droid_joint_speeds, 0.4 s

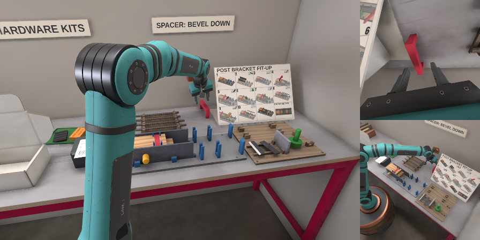R joints -20 13 94 4 47 -39, 826 294 80, 40 21 -89, -79 56 -22, 53. Camera 40 -315 510, 62 62 -49, 70 -72 -2

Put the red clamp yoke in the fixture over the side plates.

[0.01, 0.06, 0.03, 0.01, -0.09, -0.02, 0.51]
